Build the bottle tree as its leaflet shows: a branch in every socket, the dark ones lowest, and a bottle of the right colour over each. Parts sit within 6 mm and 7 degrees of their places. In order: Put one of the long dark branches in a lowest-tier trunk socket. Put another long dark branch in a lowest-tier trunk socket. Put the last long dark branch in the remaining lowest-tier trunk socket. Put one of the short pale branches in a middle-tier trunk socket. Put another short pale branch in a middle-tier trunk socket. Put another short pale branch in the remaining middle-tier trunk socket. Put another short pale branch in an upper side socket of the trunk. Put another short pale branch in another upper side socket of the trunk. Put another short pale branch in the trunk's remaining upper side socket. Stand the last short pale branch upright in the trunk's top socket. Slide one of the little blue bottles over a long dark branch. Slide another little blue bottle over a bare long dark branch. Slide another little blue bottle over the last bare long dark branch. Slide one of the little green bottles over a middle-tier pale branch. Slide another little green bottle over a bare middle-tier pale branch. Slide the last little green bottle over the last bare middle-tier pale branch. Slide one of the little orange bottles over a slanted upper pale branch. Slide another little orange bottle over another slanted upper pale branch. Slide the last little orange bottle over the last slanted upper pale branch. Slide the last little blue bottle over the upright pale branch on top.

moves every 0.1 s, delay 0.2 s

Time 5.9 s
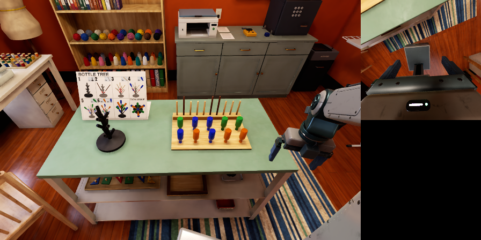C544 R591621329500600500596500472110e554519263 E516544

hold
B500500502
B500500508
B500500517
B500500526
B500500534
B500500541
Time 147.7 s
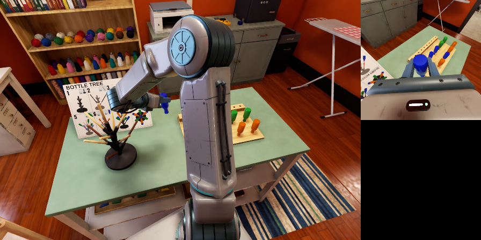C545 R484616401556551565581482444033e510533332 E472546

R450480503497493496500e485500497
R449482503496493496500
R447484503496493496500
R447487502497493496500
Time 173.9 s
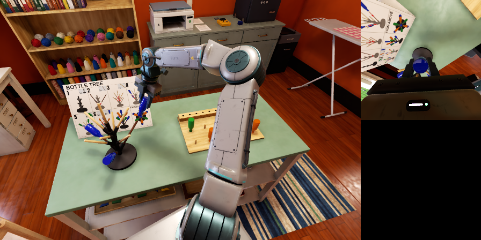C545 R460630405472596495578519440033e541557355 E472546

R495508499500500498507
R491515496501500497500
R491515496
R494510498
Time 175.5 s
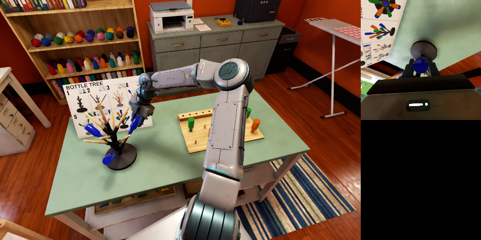C546 R448652396462591485576522438034e540570364 E472546

hold
hold
R499501502
hold
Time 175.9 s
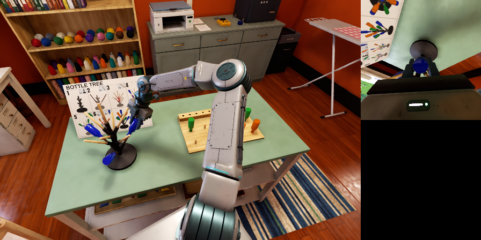C545 R446654394462591486576522438034e539571365 E472546

R499502502500500500518
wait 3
R500500502
R504493504
R509485507e512483487
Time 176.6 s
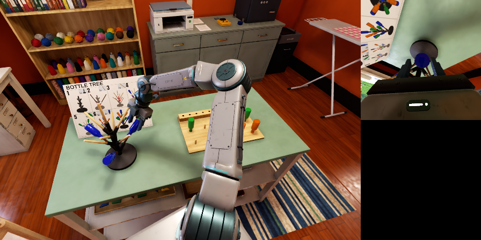C545 R446654395462591486576522438052e539571365 E472546

R513478509
R516475510500500500504
R528483513500502498500
R541493515501504495500
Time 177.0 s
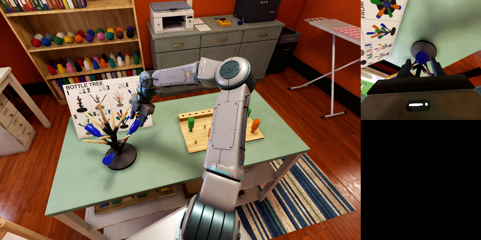C545 R450648397462591486576522438052e541568362 E472546

R550500517502507492500
R554504518502510489500
R556506519502511487500e513475476
R557507519503512486500
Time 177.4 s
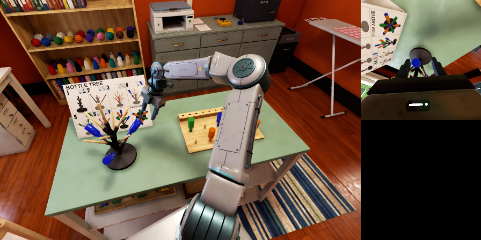C545 R466643402467594490573519434056e548564357 E472546

R557507518503512486500
R557507518503512487500
R557508519503512487500
R557508519503512486500
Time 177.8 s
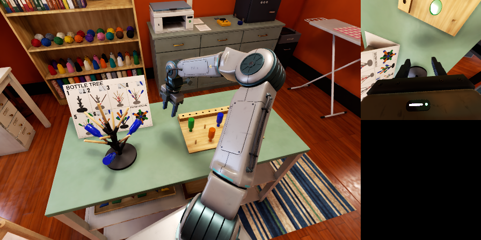C545 R491645410485599498563508423056e551557351 E472546

R557509519503512486500
R557510519503512486500
R556511518503512486500
R556511518503511487500
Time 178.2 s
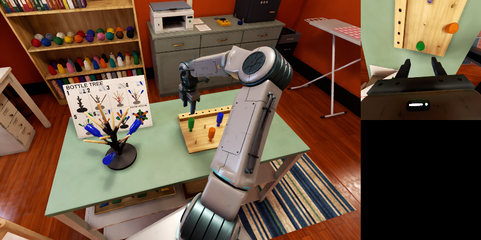C545 R516648417504600503549501413056e552555349 E472546

R556512518503511487500
R556512517503512486500
R555512517503512486500
R556511517503512486500
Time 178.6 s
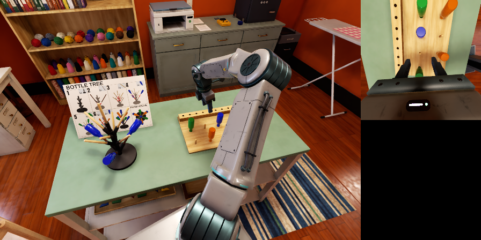C545 R540652425524597505533497406056e552558351 E472546

R556512516503512486500
R556512516503512486500
R555512516503512486500
R554512515503511487500
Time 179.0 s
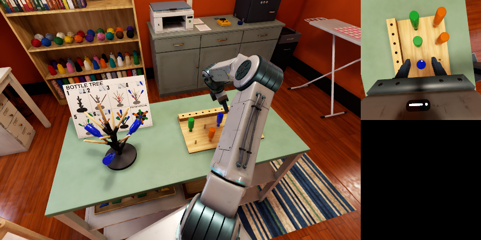C545 R565656431543590503514496401056e552564356 E472546

R548512514503509489500
R540511512502507491500
R528510509501504494500
R517509507501502497500
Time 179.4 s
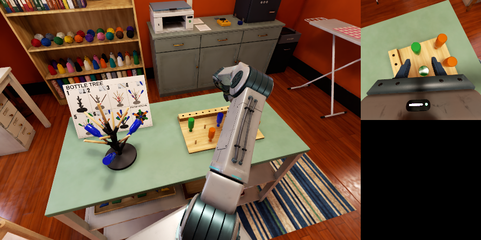C545 R588661437559581498497499400056e553576362 E472546

R509505504
hold
hold
R499502502
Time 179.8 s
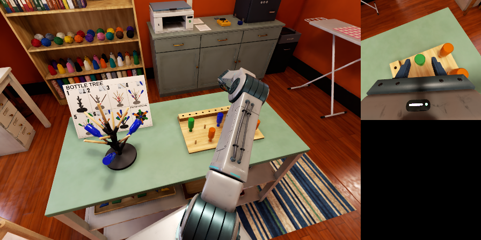C545 R597663439563578496493501400056e554583365 E472546

hold
hold
hold
R500502502
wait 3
R505513503499500499500
R510523504
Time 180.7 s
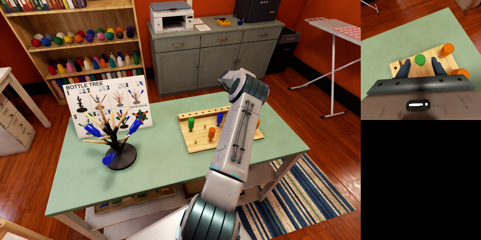C545 R597664439563577496493501400056e554583365 E472546

R511528504500500499500
R509524502
R506519501
R504512502
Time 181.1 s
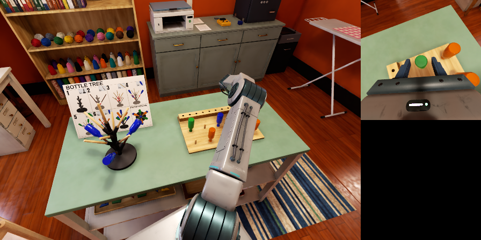C546 R600671440564577496493501400056e554589366 E472546

hold
hold
R499501502500499500460
R500502502500500500460
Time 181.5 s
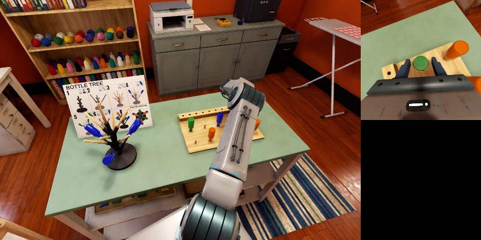C545 R602676440564577496493501400056e555593367 E472546

R500502502500500500460
R500502502500500500490
R500502502499500500490
R500502502499500500490
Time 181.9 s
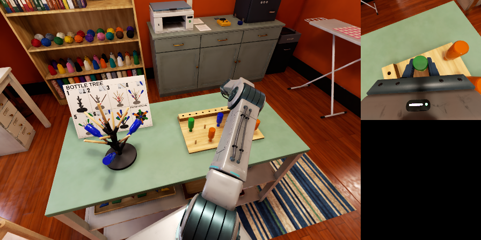C545 R602676440564577496493501400033e555592367 E472546

hold
hold
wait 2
R500493502
R500482502
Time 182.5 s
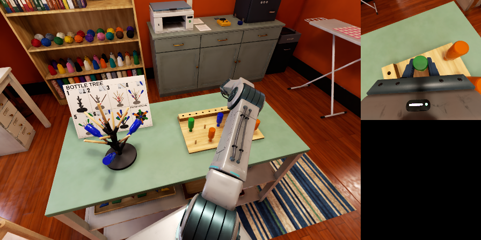C545 R602676440564577496493501400033e555593367 E472546

R500470502
R498464500
R490462494501500501500
R480464486
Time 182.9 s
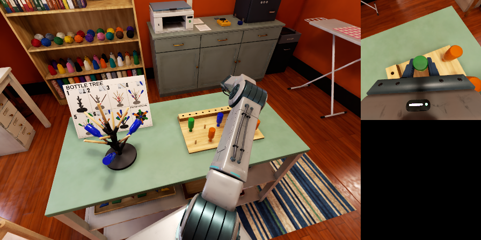C545 R602669440564577496493501400033e555588366 E472546

R471466479501500503500
R465469476501501505500
R461472475502501506500
R457476475502501506500
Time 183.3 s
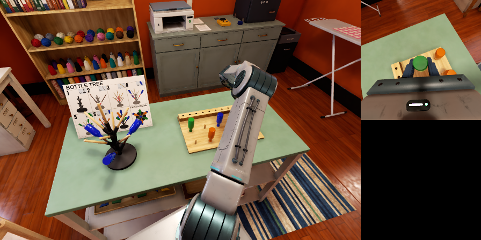C545 R594653434563578498494502400033e554571359 E472546

R454481474501500506500
R452484474501500506500
R451487475502501506500
R450489476502501506500
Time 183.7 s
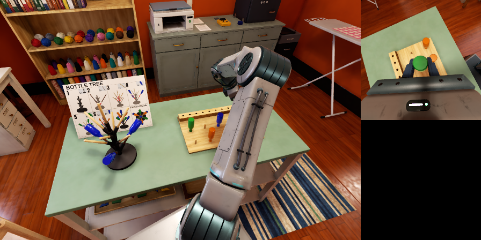C545 R577642422556583500493505400033e550553348 E472546

R449492477502500506500
R448494477502500506500
R447495477502500506500
R447496477501500506500
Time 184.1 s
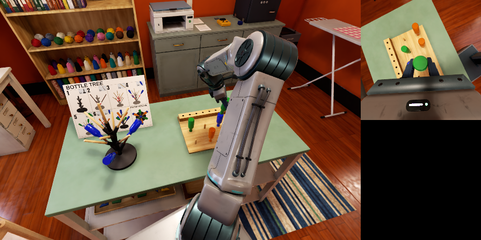C545 R556636411549587503493508401033e543542339 E472546

R447497477501500506500
R447497478502501506500
R447496478502501506500
R447496477502500506500
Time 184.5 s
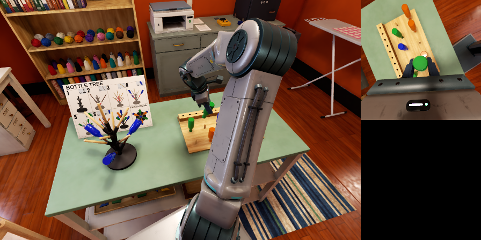C545 R534634400542591506492510401033e536535332 E472546

R448496477502500506500
R449495477502500506500
R448494477502500506500
R448494476502500506500
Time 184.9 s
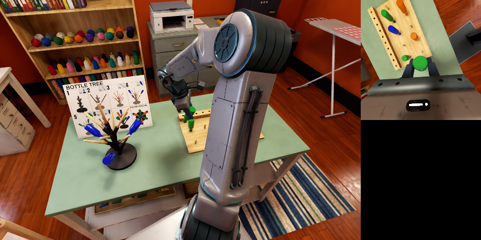C545 R512632389534594509490513401033e529530325 E472546

R449492476502500506500
R450491475501500506500
R450490475501500506500
R452489476502500506500e490490472
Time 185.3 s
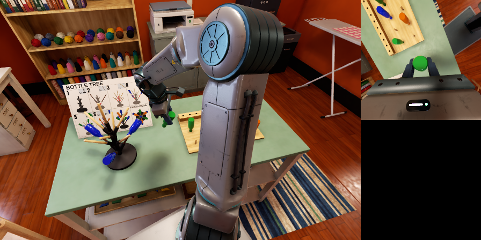C545 R490628378526596513489516402033e522526319 E472546

R457489478502500505500
R464491481501500503500
R472495487500500502500
R481499493
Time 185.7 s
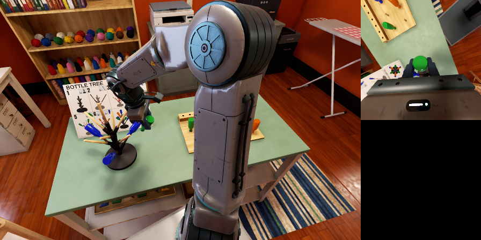C545 R470623367519597515488518402033e517524314 E472546

R491501498500500501500
hold
R498501501
hold
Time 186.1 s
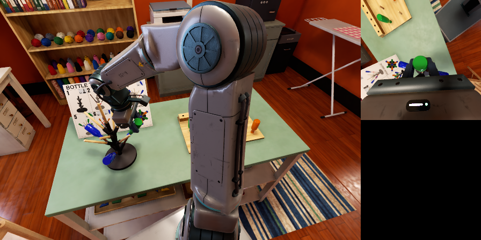C545 R462621363517597516487518402033e515524314 E472546

R498503502500500500507
R497510503
R494517504
R493516505
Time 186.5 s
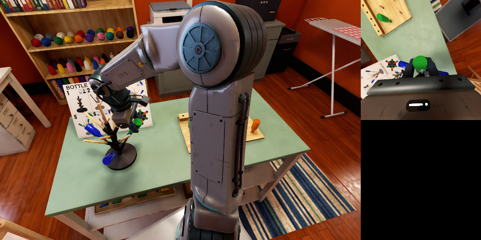C545 R462622363517597516487518402033e515524314 E472546

R494511504
R496507503
R496506503
R494509503501500502500
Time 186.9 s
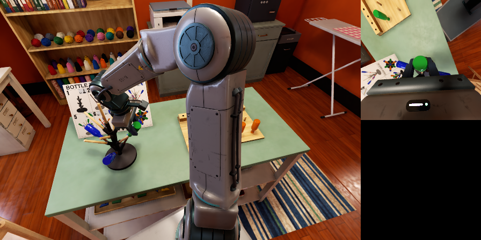C545 R460627364517597516487518402033e514526320 E472546

R492513504502500504500
R488520506503500507500
R484527508504500509500
R481530509503500508500
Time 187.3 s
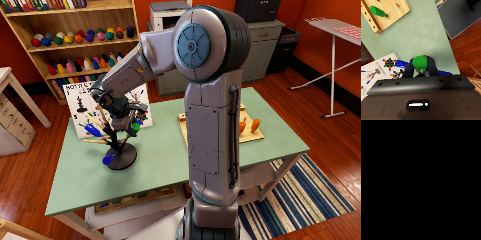C545 R458631365514597517487519403033e513527322 E472546

R480528509503500507500
R483522508
R487516506
R491510505
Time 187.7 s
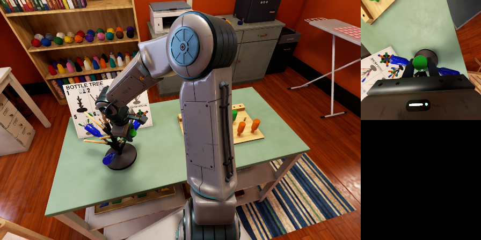C545 R451642368503598522484522404033e510531329 E472546

R495506503
R498503501
hold
hold
